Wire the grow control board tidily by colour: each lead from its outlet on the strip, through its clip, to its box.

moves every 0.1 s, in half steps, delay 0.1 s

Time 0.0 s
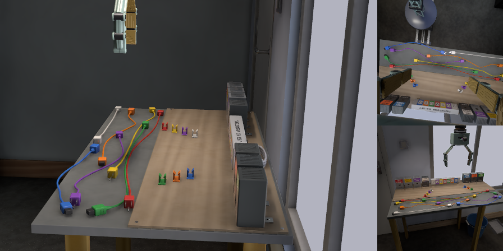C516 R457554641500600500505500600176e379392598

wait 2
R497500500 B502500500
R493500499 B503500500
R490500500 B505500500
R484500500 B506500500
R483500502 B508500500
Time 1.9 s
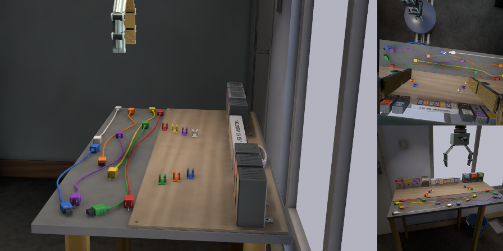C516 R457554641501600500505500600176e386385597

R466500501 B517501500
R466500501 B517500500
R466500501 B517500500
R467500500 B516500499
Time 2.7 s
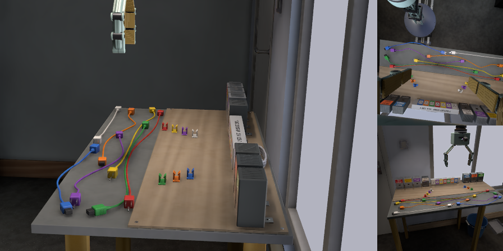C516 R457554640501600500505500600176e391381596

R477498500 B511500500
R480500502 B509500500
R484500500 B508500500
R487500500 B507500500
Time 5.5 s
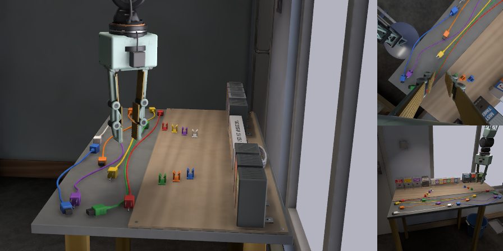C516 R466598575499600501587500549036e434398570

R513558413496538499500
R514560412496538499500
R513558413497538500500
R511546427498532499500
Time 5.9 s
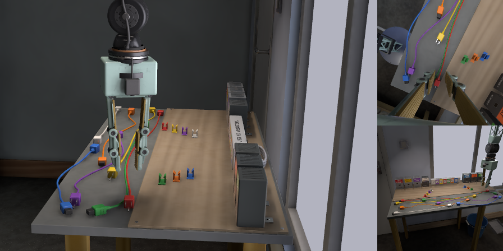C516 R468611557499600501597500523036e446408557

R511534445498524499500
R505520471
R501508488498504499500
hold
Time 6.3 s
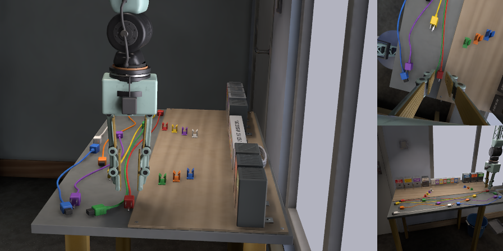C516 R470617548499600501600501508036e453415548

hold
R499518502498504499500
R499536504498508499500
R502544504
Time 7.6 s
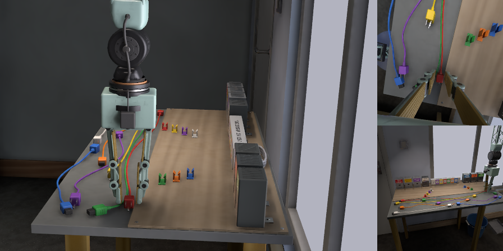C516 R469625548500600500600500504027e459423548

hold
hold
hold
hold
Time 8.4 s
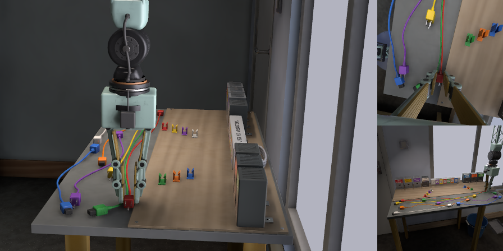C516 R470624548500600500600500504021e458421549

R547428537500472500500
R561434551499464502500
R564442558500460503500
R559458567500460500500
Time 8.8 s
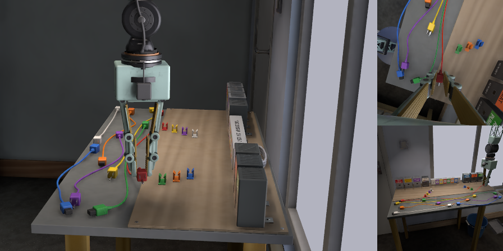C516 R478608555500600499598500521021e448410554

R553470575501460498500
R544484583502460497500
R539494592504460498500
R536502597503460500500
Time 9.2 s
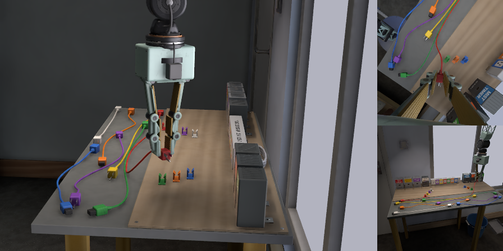C516 R489601570500600498588501548021e445407565

R531506599503460500500
R530508600503460500500
R533508600504462498500
R531508599504462498500
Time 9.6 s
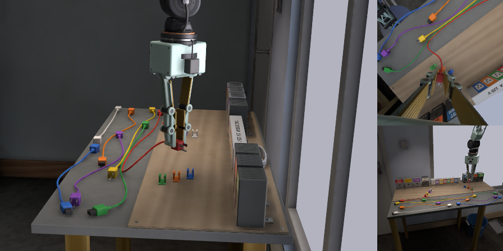C516 R496602590499600498570502571021e446412578

R531508599504462498500
R530508600504460498500
R532510602504460498500
R533510600504460498500
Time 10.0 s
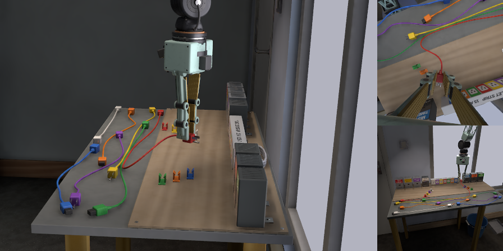C516 R502604610499600499548502588021e447417591

R533506600503460500500
R531508599501462498500
R534510596502464497500
R542524576504470498500
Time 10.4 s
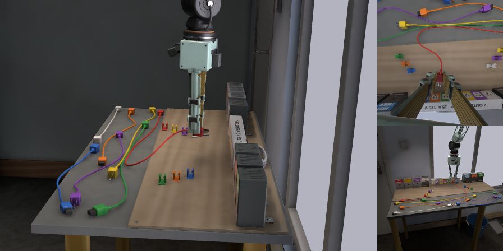C516 R509605631499600498521502598021e448424604

R552536554504478498500
R553544527504488498500
R543538506
R525522497
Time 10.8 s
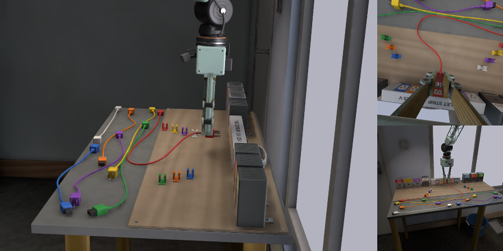C516 R519611643498600498504502600021e453435611

R509508495
hold
R500498497
hold
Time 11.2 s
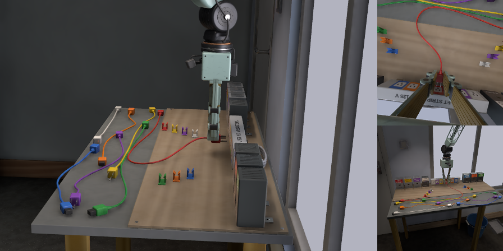C516 R522614643500600500504500600021e455438610

R503500500
R514500498
R527500498
R531502499501500498500
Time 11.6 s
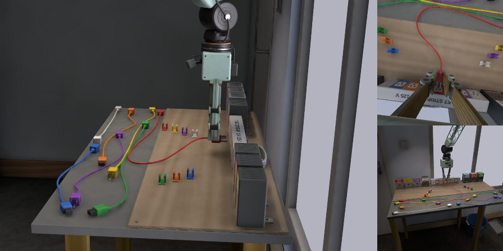C516 R523614643500600500504500600021e455438610

R530500501501500496500
R521502499
hold
hold
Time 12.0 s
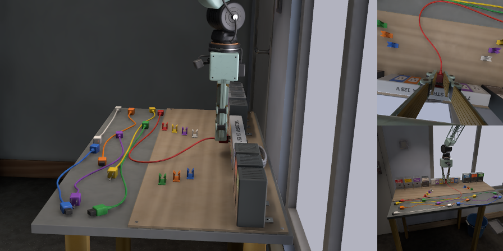C516 R528614642500600500504500600021e457441609

R517500501501500496500
R527500498499500494500
R534500499501502493500
R536500500499502492500
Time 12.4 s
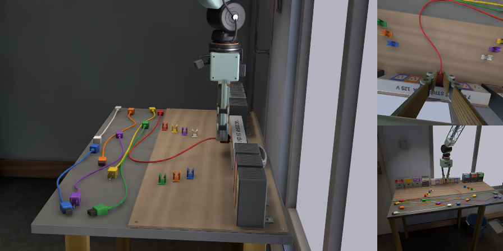C516 R529614642501600500504500600021e457441609

R536500500500500490500
hold
hold
R533502500
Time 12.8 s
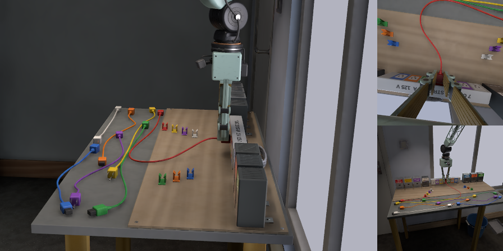C516 R529614642500600499504501600021e458442609

R524502501502500491500
R514502501501500496500
R506502499501500498500
R498502499500500500500
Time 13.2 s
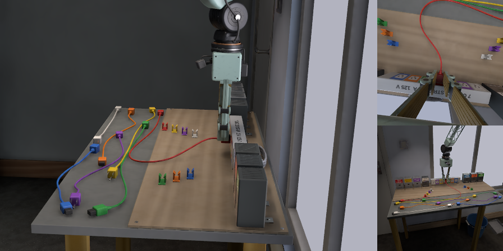C516 R529614642500600500504500600021e458442609

R498502499
R498502499
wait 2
R498502499499502502510
hold
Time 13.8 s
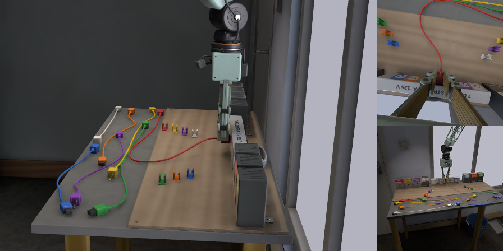C516 R529614642500600500504500600021e458441609

hold
hold
hold
hold
R489474501500498497500
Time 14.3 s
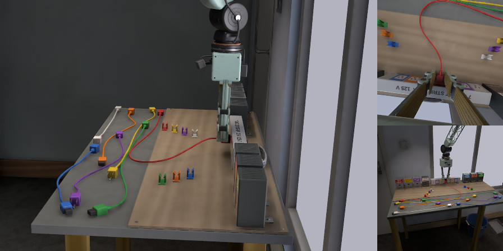C516 R529614642500600500505500600031e458442609

R477452507501496496497
R463446534501486493500
R458464563499474492500
R455484586499466492500
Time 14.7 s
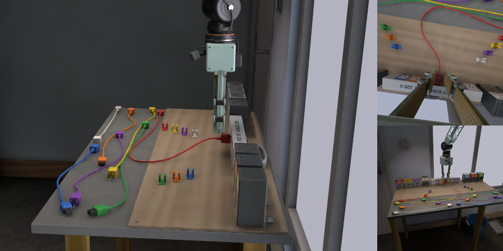C516 R525607645503600501500499600031e452434610

R455492592501464493500
R460500593502462494500
R460502596502462494500
R458498592503462492500
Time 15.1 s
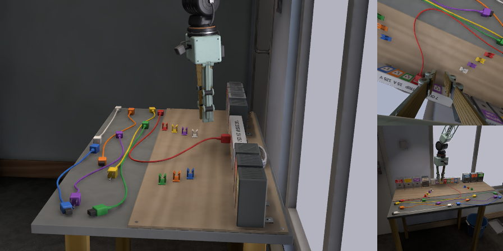C516 R516605663509600502475500597028e444431621

R460500593505462494500
R460500593505462494500
R461500594507462495500
R458500595507462495500
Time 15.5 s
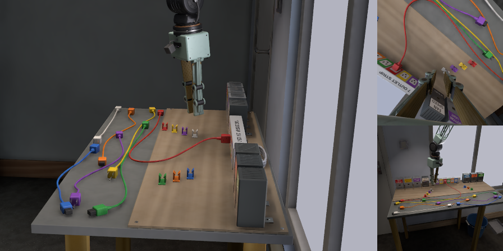C516 R508605682513599506450501587028e436431631

R460500593508462493500
R458500595509462495500
R458500592508462496500
R458500592508462496500
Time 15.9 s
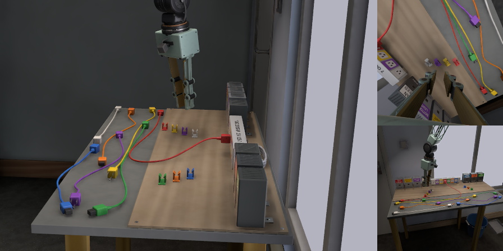C516 R499605702514598513429501570028e430432640

R458502592508462496500
R460500593510462497500
R460500593511462499500
R458500595511462499500
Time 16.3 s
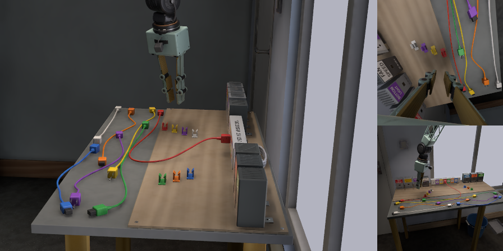C516 R491605721513597520412502548028e425434647

R460504593511462499500
R461514591511462499500
R463522585511462499500
R470524570510468500500
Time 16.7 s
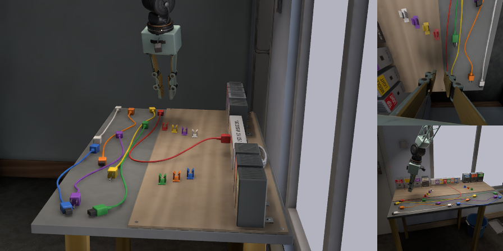C516 R482606740508596528403501523028e422440655

R477522551509476502500
R488514528
R497504510
R500500500504500501500
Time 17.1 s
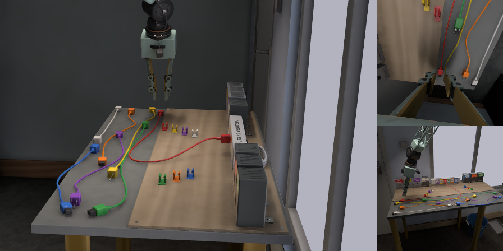C516 R477610751502595532400501505028e422446660

hold
hold
hold
R498500499 B502500500
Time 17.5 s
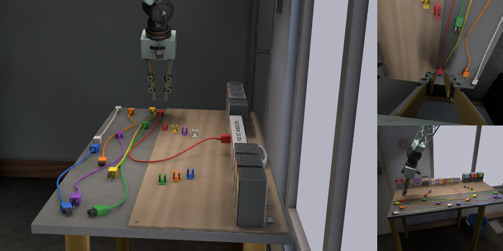C516 R477610751502594534400500505028e422446659

R491500498 B505500500
R484500500 B508500500
R479500501 B511501500
R473500502 B513501500
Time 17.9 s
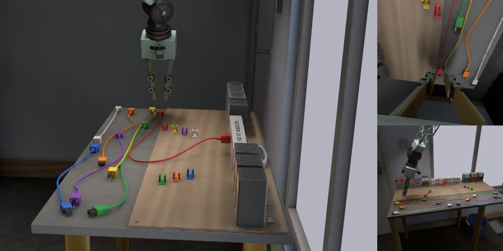C516 R477610751502594534400500505028e423445659

R470502502 B514500500
R470500499 B515499500
R472500500 B514500500
R476500501 B513501500
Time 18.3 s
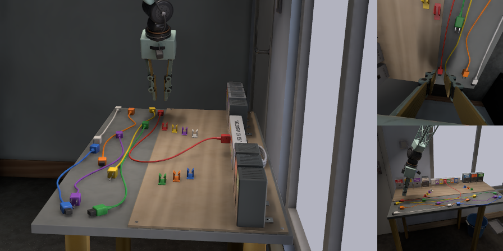C516 R477610751502594534400501505028e426443660

R480498502 B510500500
R487500500 B507500500
R493500499
hold
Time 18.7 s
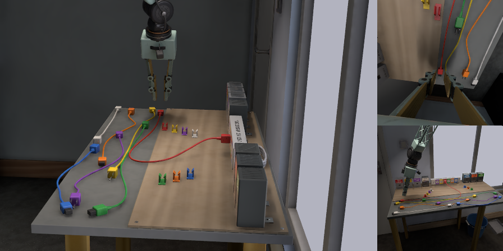C516 R478610751502594534400500505028e428442661

hold
hold
hold
hold
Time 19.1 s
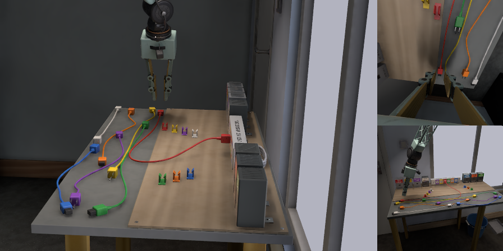C516 R477610751502594534400500505028e428442661

hold
R500504500
R500518500500498500500
R500534503
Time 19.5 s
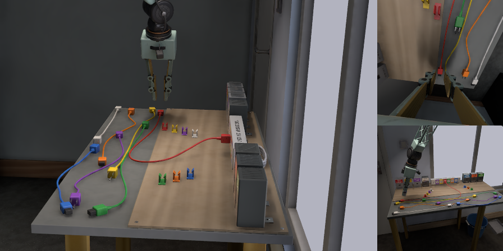C516 R477610751502594534400500505028e428442661

R502548504500496500500
R500552503
R500548503
R499538504
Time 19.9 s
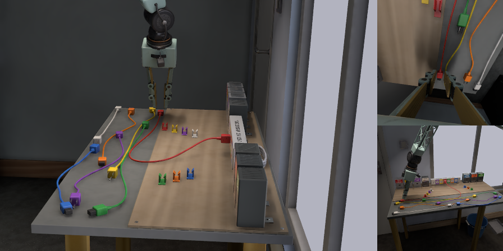C516 R477619752501594534400500503028e430449664

R501522511
R501510518
R500502516
R499500507500498500500
